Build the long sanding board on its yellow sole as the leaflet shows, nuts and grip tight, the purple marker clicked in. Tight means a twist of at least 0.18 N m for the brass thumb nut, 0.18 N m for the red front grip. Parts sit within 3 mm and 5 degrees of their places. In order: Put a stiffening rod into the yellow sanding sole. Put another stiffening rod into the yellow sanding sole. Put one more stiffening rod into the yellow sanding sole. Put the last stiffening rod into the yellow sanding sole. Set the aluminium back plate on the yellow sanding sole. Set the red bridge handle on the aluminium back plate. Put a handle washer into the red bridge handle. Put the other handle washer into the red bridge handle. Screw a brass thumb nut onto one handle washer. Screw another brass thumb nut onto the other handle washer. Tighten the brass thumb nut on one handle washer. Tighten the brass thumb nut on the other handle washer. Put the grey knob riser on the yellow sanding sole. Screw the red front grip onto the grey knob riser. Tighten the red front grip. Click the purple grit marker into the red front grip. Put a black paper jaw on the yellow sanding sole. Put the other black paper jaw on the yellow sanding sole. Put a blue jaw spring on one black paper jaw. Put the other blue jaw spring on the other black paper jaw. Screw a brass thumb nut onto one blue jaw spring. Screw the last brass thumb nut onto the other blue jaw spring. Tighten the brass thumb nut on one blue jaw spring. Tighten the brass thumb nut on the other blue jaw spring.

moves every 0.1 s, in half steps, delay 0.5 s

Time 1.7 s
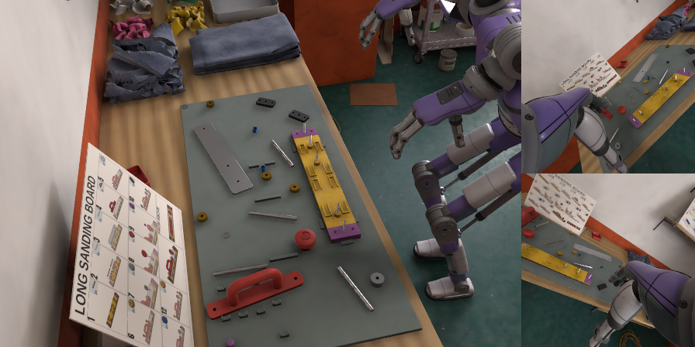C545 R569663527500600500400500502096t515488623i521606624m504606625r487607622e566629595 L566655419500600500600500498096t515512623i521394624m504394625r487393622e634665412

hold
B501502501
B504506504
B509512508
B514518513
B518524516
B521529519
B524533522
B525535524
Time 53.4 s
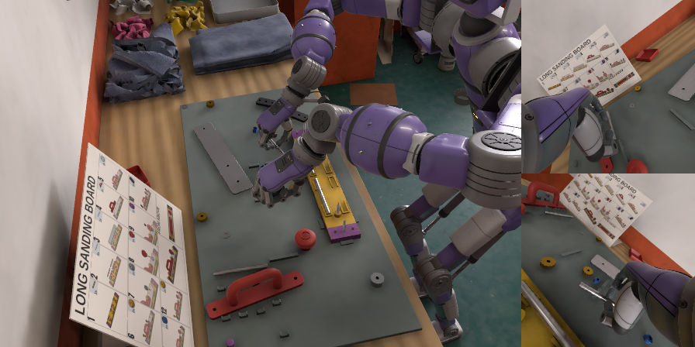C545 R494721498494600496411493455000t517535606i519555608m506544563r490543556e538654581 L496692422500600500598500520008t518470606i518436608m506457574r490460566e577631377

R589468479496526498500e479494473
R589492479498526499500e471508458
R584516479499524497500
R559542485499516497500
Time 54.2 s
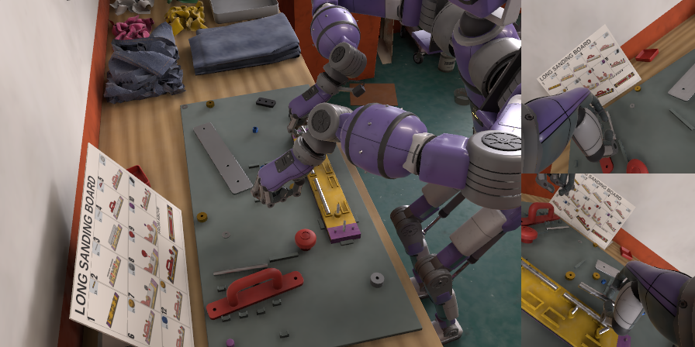C545 R516709492493600495403492475000t517535606i519555608m506545563r490543556e535651576 L496692422500600500598500520008t518470606i518436608m506457574r490460566e577631377

hold
hold
hold
R502506501497502501500
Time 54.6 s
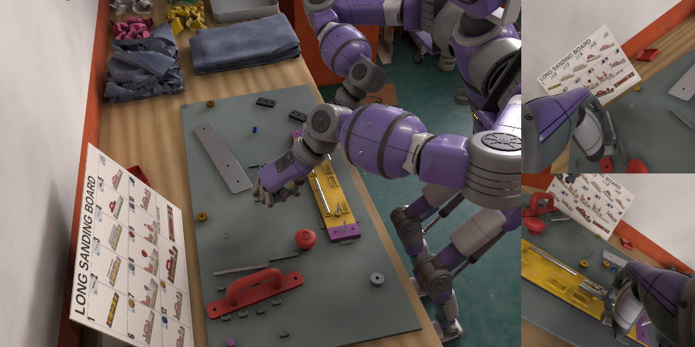C545 R525719490494600495402494483000t517535606i519555608m506545563r490543556e532660569 L496692422500600500598500520008t518470606i518436608m506457574r490460566e577631377

R502514501e502506501
R502520501e501506498
R501520498e499508497
R500518500
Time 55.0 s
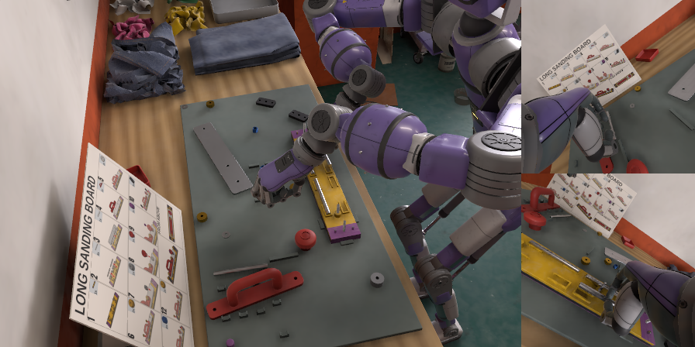C545 R525721490494600495402494483000t517535606i519555608m506545563r490543556e532662569 L496692422500600500598500520008t518470606i518436608m506457574r490460566e577631377

R500512500
R500506500498500499500
hold
R500502500500500500500
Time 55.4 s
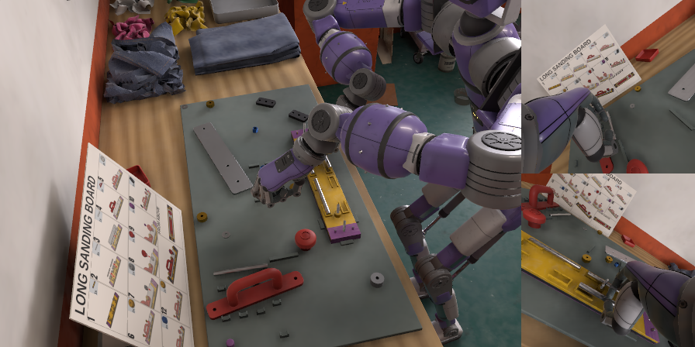C545 R526724490494600494401493484000t517535606i519555608m506545563r490543556e532663569 L496692422500600500598500520008t518470606i518436608m506457574r490460566e577631377

hold
hold
hold
hold
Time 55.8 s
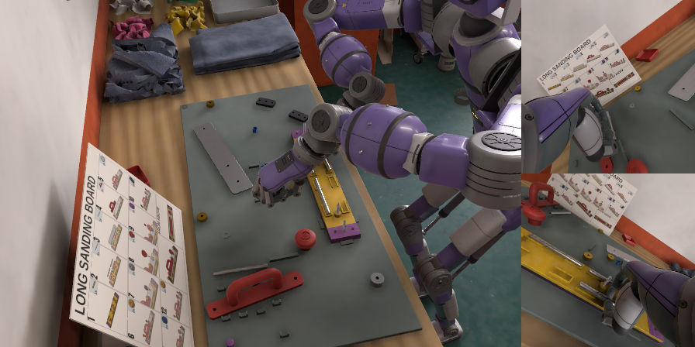C545 R526726490494600493401493484000t517535606i519555608m506545563r490543556e532664569 L496692422500600500598500520008t518470606i518436608m506457574r490460566e577631377

Rt500502499i500498499 L495502502500490500500
Rt500499500i500499500 L489504504498476499500
Ri500501500 L486508507497456501500
Rt500498500i500502500 L483510508497438501500e444492549
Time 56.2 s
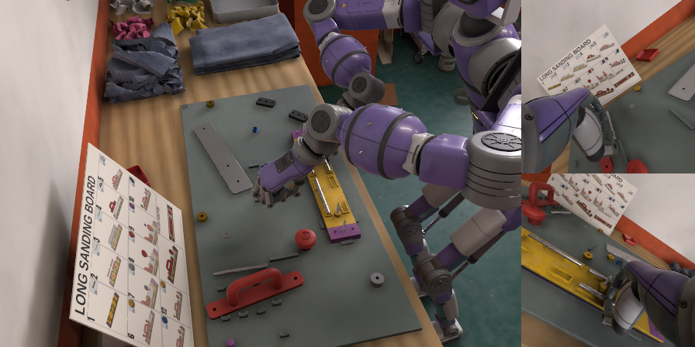C545 R525726490494600493401493484000t517535606i519555608m506545563r490543556e532664569 L496692422500600500598500520008t518470606i518436608m506457574r490460566e577631377

Rt500497500i500502499 L483514508496424500500e433494564
R500498500t500497500i500503500 L483518508496416500500e431496574
R500482500t500496500i499507499m500499504r500499504 L483524508495412502500
R497462503t500499500i499506500m500498507r500499505 L486528507494414504500
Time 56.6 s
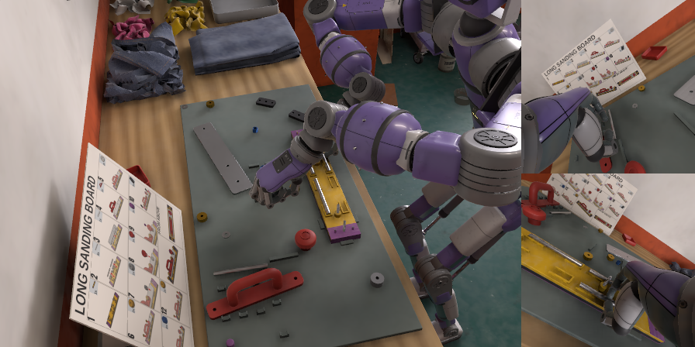C545 R525726490494600493401493484001t517534606i519555608m506545563r490543556e532664569 L495692422500600499595500531008t518470606i518436608m506457574r490460566e575631379

R484436510m500499509r500499506e501454518 L489534506494414504500
R469416521501500498500r500499505 L489540506495418502500
R447410535503498497500m500501505r500499505 L489552506495426502500
R428418546504498495500r500499504 L491560505497440503500e467550566
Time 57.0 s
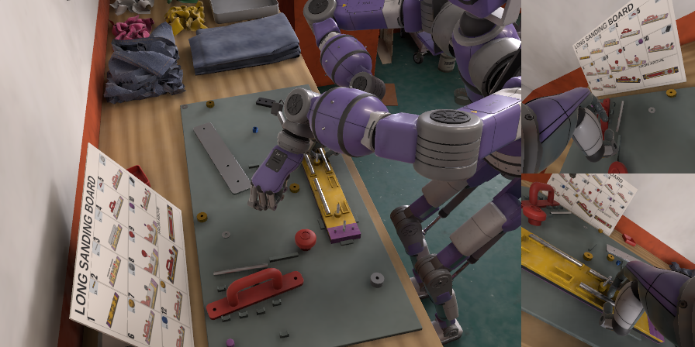C545 R526726490494600493401493484005t517531606i519558608m506545563r490543556e532664569 L491696423501600498564501577008t518470606i518436608m506457574r490460566e562630391

R413430555504498495500 L495560502497462503500
R407442559504496495500 L497548501497484503500
R404452562503496497500e536470541 L500530500499496502500
R403462563503498497500
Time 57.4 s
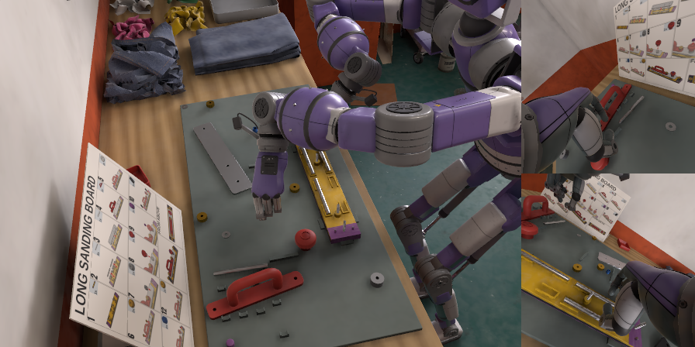C545 R521712493495600494401494484008t517531606i518563608m506543572r490541563e533656573 L489703424501600495508505600008t518470606i518436608m506457574r490460566e550637407

R402470565505498498500
R405480564 L500504500
R419486553503498499500
R440494541
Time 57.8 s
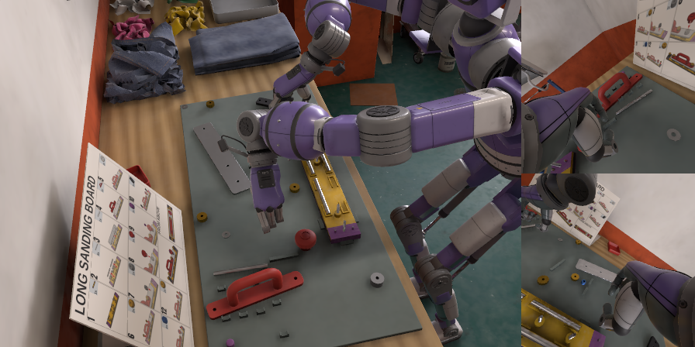C545 R503698505498600497402498482008t517531606i518564608m506544574r490540566e541646585 L488715425501600493484507598008t518470606i518436608m506457574r490460566e545647417

R469498521
hold
R500500500
hold
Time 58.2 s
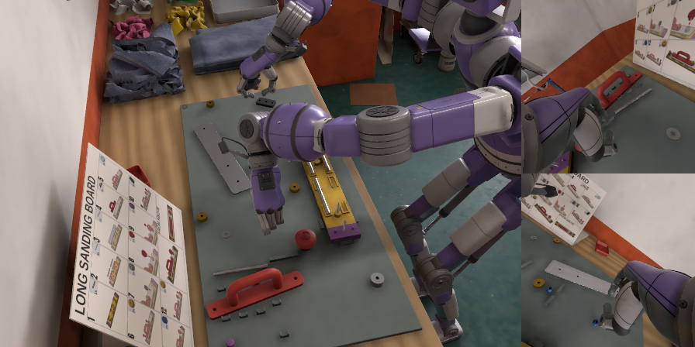C545 R483692518500600499402500480008t517531606i518564608m506544574r490540566e545643589 L488715425501600493484507598008t518470606i518436608m506457574r490460566e545647417

hold
hold
B502502500
B508508500
B516517500
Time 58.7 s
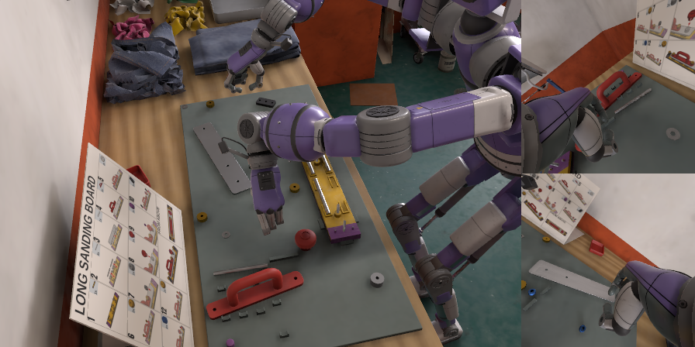C545 R477691522500600500402500480008t517531606i518564608m506544574r490540566e545643589 L488715425501600493484507598008t518470606i518436608m506457574r490460566e545647417

B523524500
B527528500
B527529500
B523525500
B516517500
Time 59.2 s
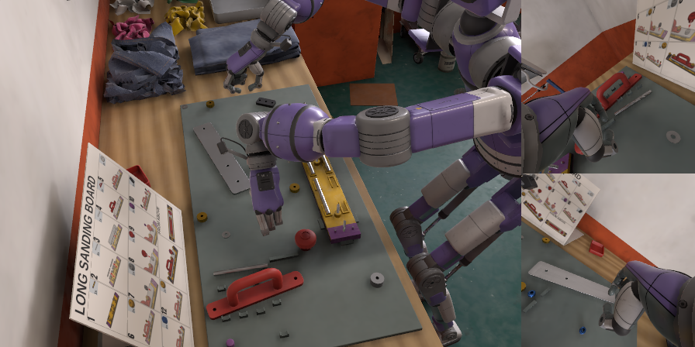C545 R476691520500600500402500480008t517531606i518564608m506544574r490540566e544643587 L487715423501600493484507598008t518470606i518436608m506457574r490460566e544647416

B508508500
hold
hold
hold
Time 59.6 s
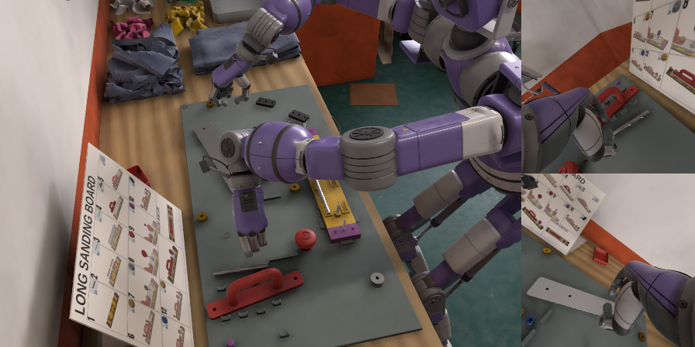C545 R467692506500600500402500480008t517531606i518564608m506544574r490540566e536643575 L478715409501600493484507599008t518470606i518436608m506457574r490460566e536647403

hold
hold
hold
hold
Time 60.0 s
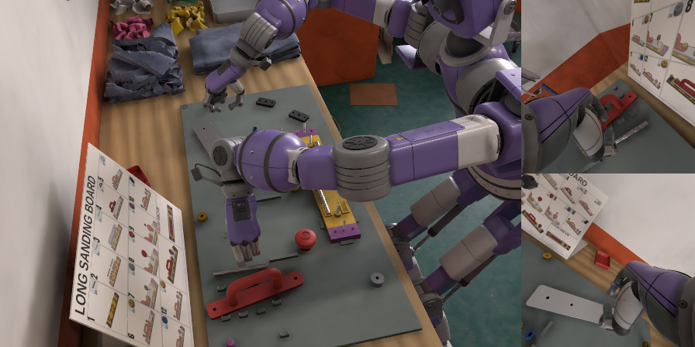C545 R464692502500600500402500480008t517531606i518564608m506544574r490540566e532643569 L475715405501600493484507599008t518470606i518436608m506457574r490460566e533647398

L502526501
L503552499
L503564499
L500562500
L500546500
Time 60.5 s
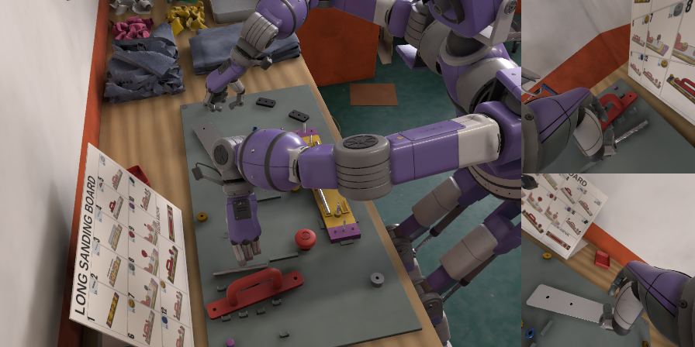C545 R465691502500600500402500480008t517531606i518564608m506544574r490540566e532643569 L475715405501600493484507598008t518470606i518436608m506457574r490460566e533647398

L500530500
L500514500
hold
hold
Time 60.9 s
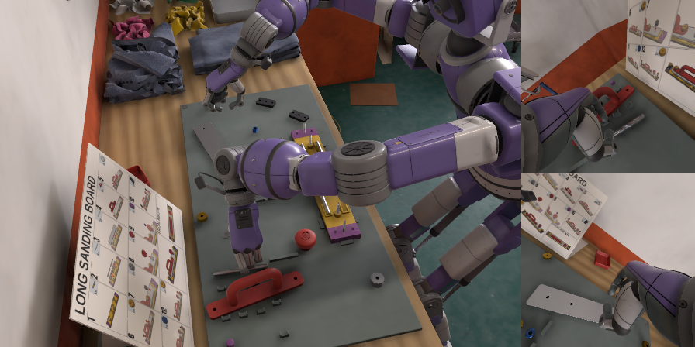C545 R464692502500600500402500480008t517531606i518564608m506544574r490540566e532643569 L476724405501600493484507599008t518470606i518436608m506457574r490460566e533652399

Lt500496501i500506500
hold
L501500498
L501502498t500497500i501506499
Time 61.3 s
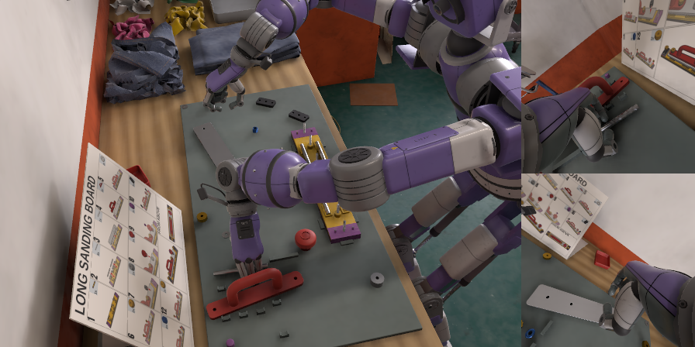C545 R465691502500600500402500480008t517531606i518564608m506544574r490540566e532643569 L476731405501600493484507599008t518469606i518436608m506457574r490460566e533657401

Li501506500
Lt500498500
Lt500501500i500501499
Lt500498499i500502498m500500499r500500499
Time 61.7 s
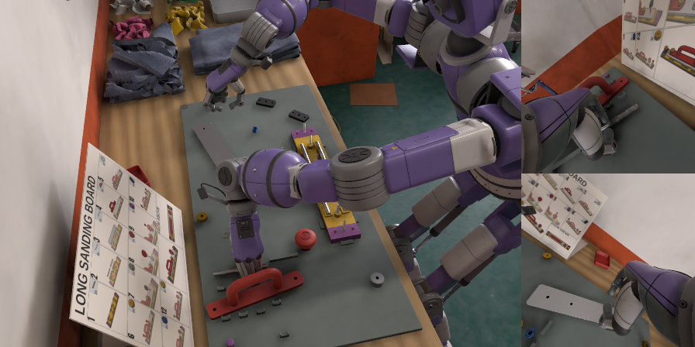C545 R465691502500600500402500480008t517531606i518564608m506544574r490540566e532643569 L476730405501600493484507599003t518467606i518441608m506457574r490460566e533657401

Lt501496498i501504497m500500497r500500497
Li501504498
Lt501496498i501505498m500500497r500500497
Lt500496498m500500497r500500497
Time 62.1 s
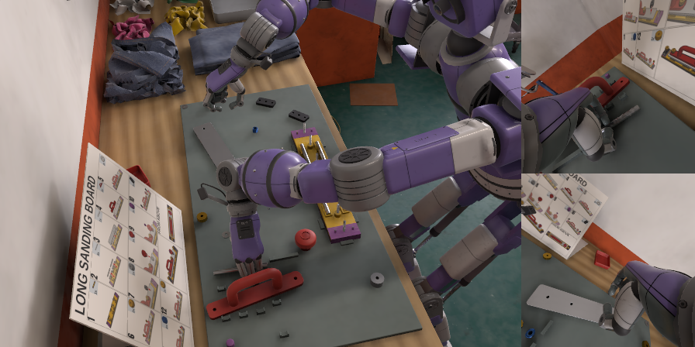C545 R465691502500600500402500480008t517531606i518564608m506544574r490540566e532643569 L476730405501600493484507598000t518466607i519445609m506457574r490460566e533657401

Lm500500497
Lm500500497r500500497
L500498500
L500492500t500496499m500500497r500499497
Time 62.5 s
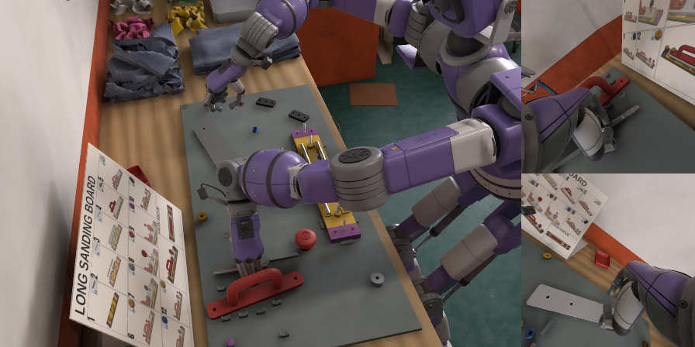C545 R465691502500600500402500480008t517531606i518564608m506544574r490540566e532643569 L476731405501600493484507598000t518465606i519445608m507457571r490460563e533657401

L500484500
L500474500
L500466500m500500497r500499498e498474495
L498458499
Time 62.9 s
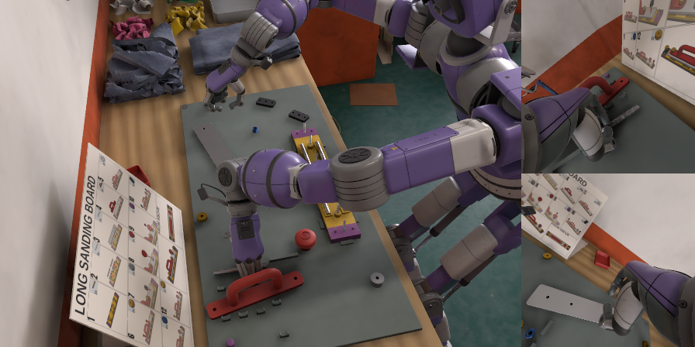C545 R465691502500600500402500480008t517531606i518564608m506544574r490540566e532643569 L476731405501600493484507598000t518465605i519445608m507456568r490460560e533657401

L500464500
Lt501495498i501505498m500499499r500499499
L500496500
hold
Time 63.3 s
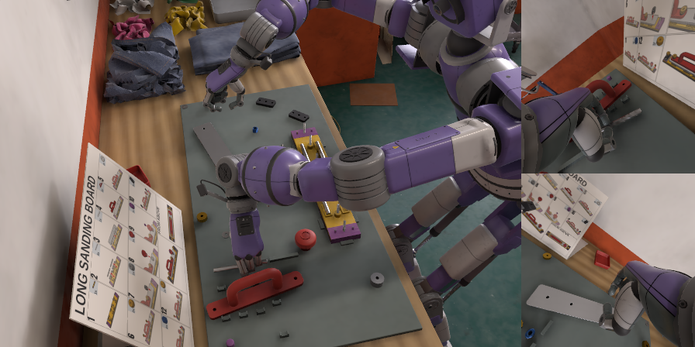C545 R464691502500600500402500480008t517531606i518564608m506544574r490540566e532643569 L476727405501600493484507599000t517465606i519446608m507456565r490459558e533655400

hold
L511496518500506500500
L526492540500514500500
L539484555502528501500
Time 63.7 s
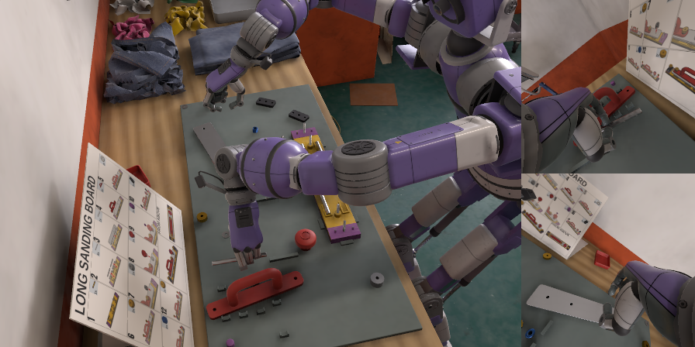C545 R465691502500600500402500480008t517531606i518564608m506544574r490540566e532643569 L476721405501600493484507598000t518465606i519446608m507456563r490457556e533651398

L550478560503538499500e511466472
L556474561503546499500e510462474
L560476561504550502500e512462473
L562478557504552502500
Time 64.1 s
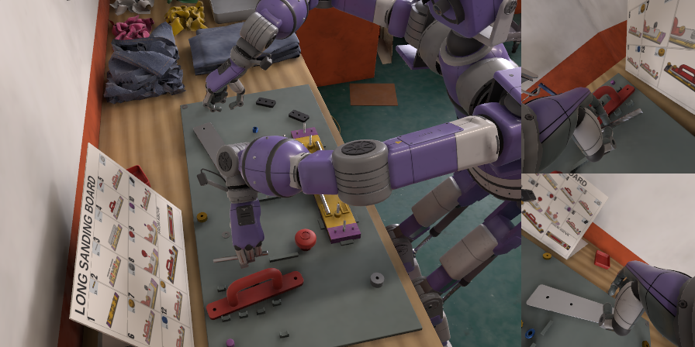C545 R464692502500600500402500480008t517531606i518564608m506544574r490540566e532643569 L477721408501600493487507599000t518465606i519446609m507455563r490457555e533650398

L561476554504552502500
L562480552503554499500
L562480552502554501500
L562484552504554502500e507476494
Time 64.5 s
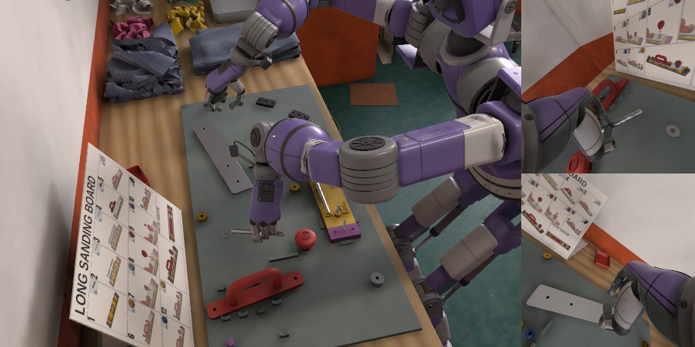C545 R464692502500600500402500480008t517531606i518564608m506544574r490540566e532643569 L488716420498600495516506599000t518465606i519446609m507455563r490457555e535644393

L563486551504554502500e505474494
L566492548504552502500
L569498547503552503500
L571502548503552503500
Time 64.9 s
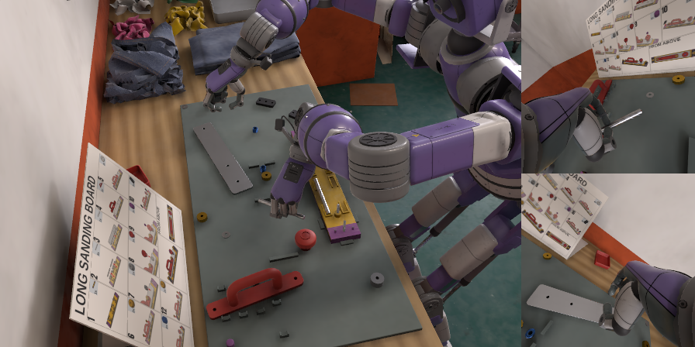C545 R464692502500600500402500480008t517531606i518564608m506544574r490540566e532643569 L500712432495600498553504585000t518465606i519446609m507455563r490457555e537638389

Re502500501 L572518544503548503500e491506516
L568534538503540503500e486518526
L559544529502528501500
L541546516500516500500
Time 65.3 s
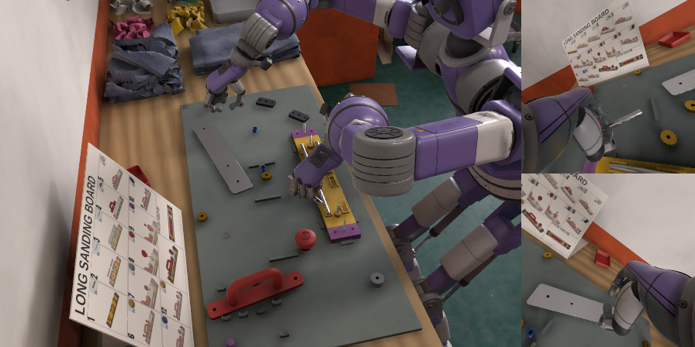C545 R464692502500600500402500480008t517531606i518564608m506544574r490540566e532644569 L514709443493600502581505558000t518465606i519446609m507455563r490457555e538634388

L519536506
L506522501
hold
hold
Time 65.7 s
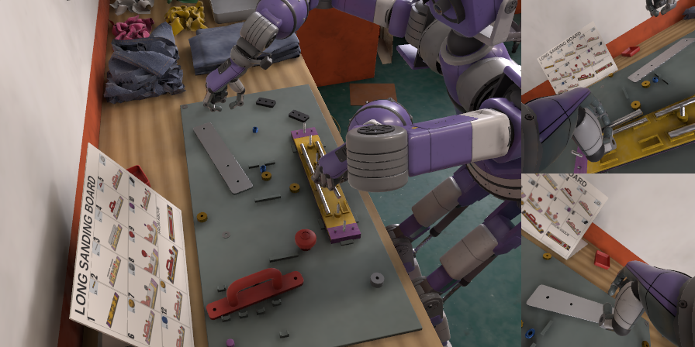C545 R465692502500600500402500480008t517531606i518564608m506544574r490540566e532644569 L528714452491599506595507530000t518465606i519446609m507455563r490457555e536635391

hold
L500500500493500497500e499508506
L500504500485498495500e495522511
L500510500486498496500
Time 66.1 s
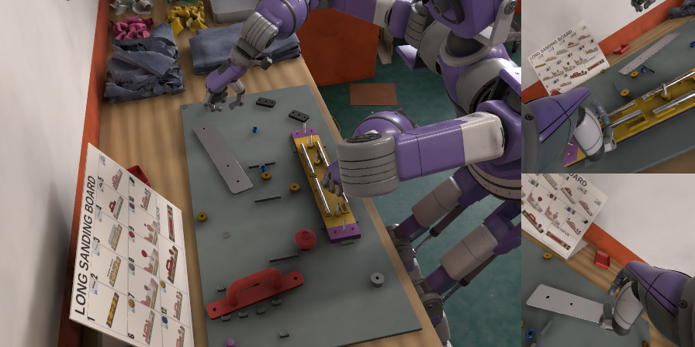C545 R464691502500600500402500480008t517531606i518564608m506544574r490540566e532644569 L532720453491599507596507525000t518465606i519446609m507455563r490457555e534643395

L500516500
L500518500
L500520500t502495498i501505496
L500516500
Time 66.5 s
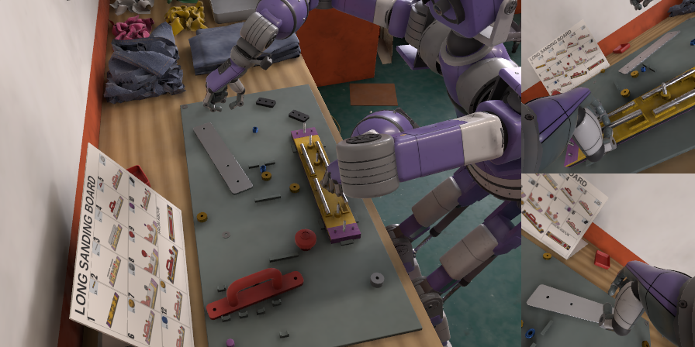C545 R465691502500600500402500480008t517531606i518564608m506544574r490540566e532644569 L532720453492600503596507525000t518465606i519446609m507455563r490457555e534643395

L500514500
hold
hold
hold
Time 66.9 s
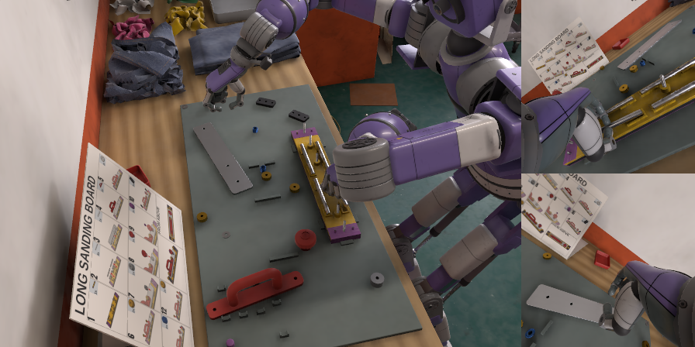C545 R465692502500600500402500480008t517531606i518564608m506544574r490540566e532644569 L532724453494600499596507526000t518465606i519446609m507455563r490457555e533647397

Rt500499501i500501502m500500501
Rt501493508i499510511m499501511r500499505
Rt501479517i500525517m498509532r500500525
Rt501465516i501534514m498537547r498526550
